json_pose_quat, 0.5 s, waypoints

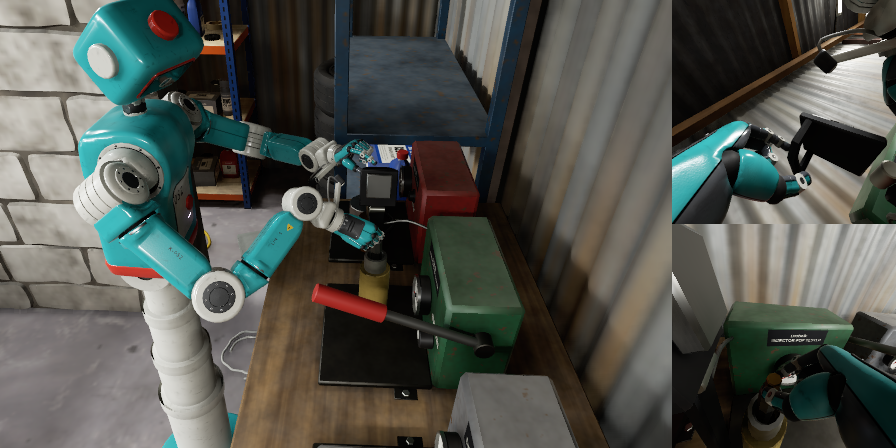R 447 -36 189, 45 54 -72, 80 -59 6, 4, tips 12 21 82, 11 39 83, 5 30 41, -7 29 37, -14 27 34. L 436 68 276, 78 -55 -29, -11 34 -94, 16, tips 10 -13 82, 10 -49 83, 4 -28 49, -6 -27 44, -14 -26 40. Camera 399 -758 720, -3 82 -57, 100 4 1
{"right": {"position": [0.447, -0.036, 0.189], "rotation": [0.145, -0.821, -0.428, -0.348], "gripper": 0.004, "thumb": [0.012, 0.021, 0.082], "index": [0.011, 0.039, 0.083], "middle": [0.005, 0.030, 0.041], "ring": [-0.007, 0.029, 0.037], "little": [-0.014, 0.027, 0.034]}, "left": {"position": [0.436, 0.068, 0.276], "rotation": [0.331, -0.291, 0.748, -0.496], "gripper": 0.016, "thumb": [0.010, -0.013, 0.082], "index": [0.010, -0.049, 0.083], "middle": [0.004, -0.028, 0.049], "ring": [-0.006, -0.027, 0.044], "little": [-0.014, -0.026, 0.040]}}

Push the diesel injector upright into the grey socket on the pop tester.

{"right": {"position": [0.447, -0.035, 0.178], "gripper": 0.000, "thumb": [0.013, 0.035, 0.077], "index": [0.012, 0.025, 0.077]}, "left": {"position": [0.435, 0.068, 0.276], "little": [-0.014, -0.026, 0.039]}}
